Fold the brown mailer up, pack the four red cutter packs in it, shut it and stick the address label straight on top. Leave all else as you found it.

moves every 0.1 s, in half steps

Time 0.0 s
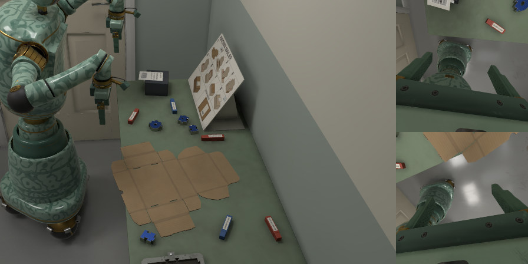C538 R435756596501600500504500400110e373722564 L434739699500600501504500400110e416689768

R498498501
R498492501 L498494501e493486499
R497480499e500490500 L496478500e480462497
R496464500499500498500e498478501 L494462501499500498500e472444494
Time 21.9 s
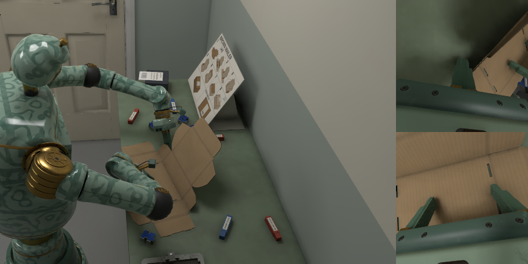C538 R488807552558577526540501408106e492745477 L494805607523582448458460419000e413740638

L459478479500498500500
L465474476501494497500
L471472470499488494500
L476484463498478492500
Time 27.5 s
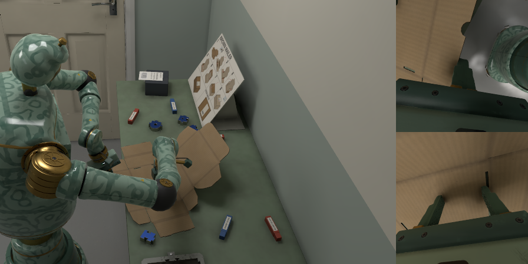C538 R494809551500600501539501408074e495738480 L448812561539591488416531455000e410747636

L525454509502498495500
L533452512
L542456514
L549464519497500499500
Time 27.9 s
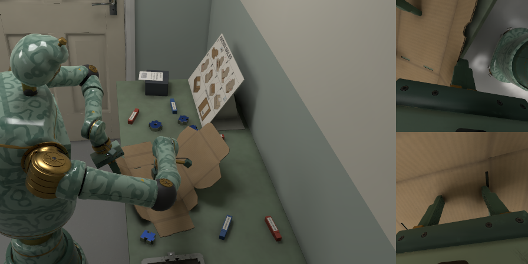C538 R494809551500600501539501408074e495738480 L453802563541591489417532455000e413741638

L552474525496500500500
L553484528492502502500
L553492531489502501500
L553502531488502502500
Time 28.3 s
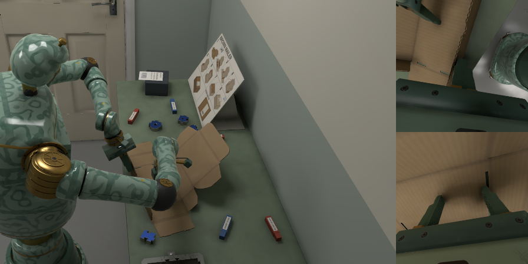C538 R494809551500600501538501408074e495738480 L462798567539590483415528455000e412735641

L551508527488502502500
L534506518
hold
hold
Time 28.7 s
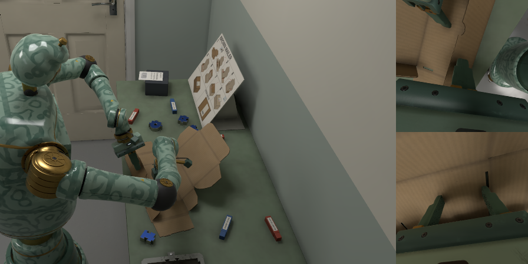C538 R494809551500600501538501408074e495738480 L468800570537590477414524454000e410734642

L507500505
L507500505
hold
L504500507
L483494523505498497500
L459492538510498497500e461484525
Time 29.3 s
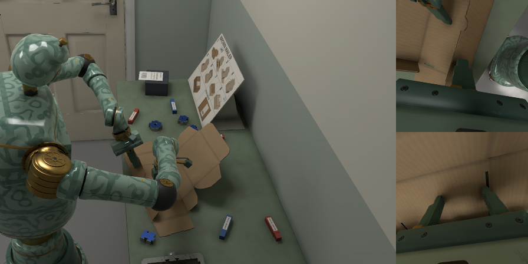C538 R494809551500600501538501408074e495738480 L465798573539590480415526454000e409734643

L444496543512498496500e451484528
L444504543e440492527
L454514540490494498500
L461520541471490497500
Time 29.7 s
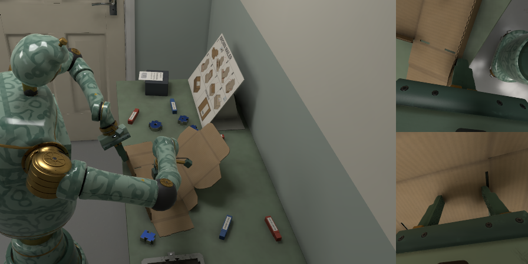C538 R494809551500600501538501408074e495738480 L454800581542588478417527450000e394732650

L470522541457490496500
L482518539453490493500
L514502531470492495500
L545486521
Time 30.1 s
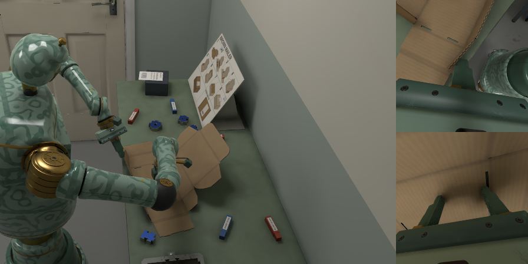C538 R494809551500600501538501408074e495738480 L453801589546579459421515440000e377729653

L560484502497502504500
L560490484498504505500
L552500470498504505500
L544506459499504507500
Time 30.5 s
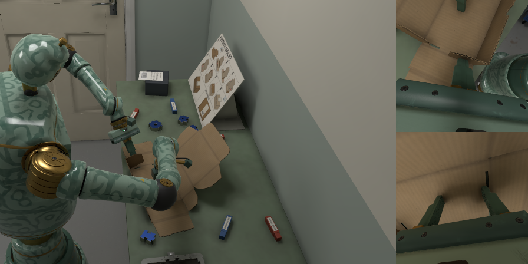C538 R494809551500600501538501408074e495738480 L464800584542580457419511442000e389729652

L529512448502510521500e590494477
L514518445508516536500e608484465
L500520448512518544500e606482457
L488520456512516544500
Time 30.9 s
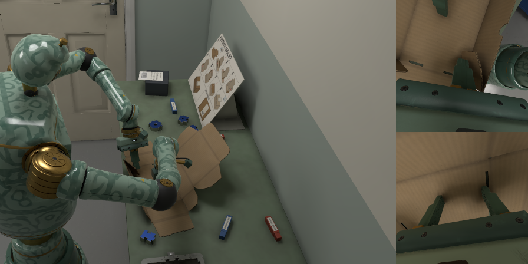C538 R494809551500600501538501408074e495738480 L466804572514590460413492452000e410727645

L489512474509510529500
hold
hold
hold
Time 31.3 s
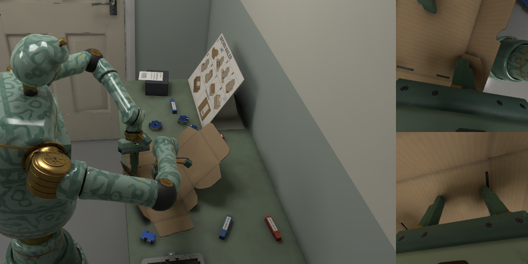C538 R494809551500600501538501408074e495738480 L464804570505592462412486454000e417726640

hold
hold
hold
L503504501
hold
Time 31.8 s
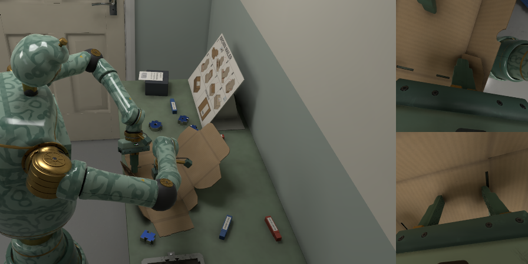C538 R494809551500600501538501408074e495738480 L464805570505592462412486454000e417726640

hold
hold
L513466516497484490510
L524432528498466483515
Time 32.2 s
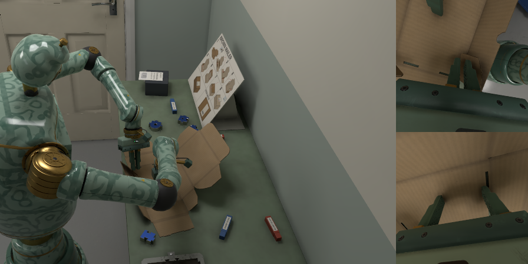C538 R494809551500600501538501408074e495738480 L466799572513591462416490447015e415725642

L528434528502446499500
R498524496498498501476 L530456518507430521511
R500490491500496500500 L529468512510422531500
R502452483504494500460 L527474508511422533514
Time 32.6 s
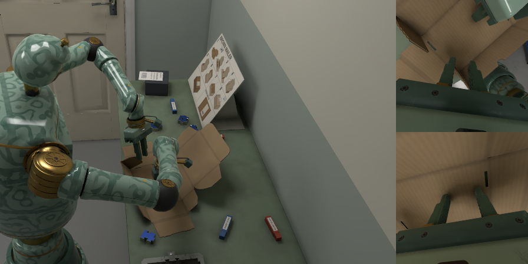C538 R494806550500600502539502408036e496738479 L472790576517596476456485411038e417714642

R513436461518488500480 L527488499511426528500
R521448432530480502477 L529506491512428523515
R527462418536478504500 L532518488516432521500
R532468420538476503489 L531522486515434519509
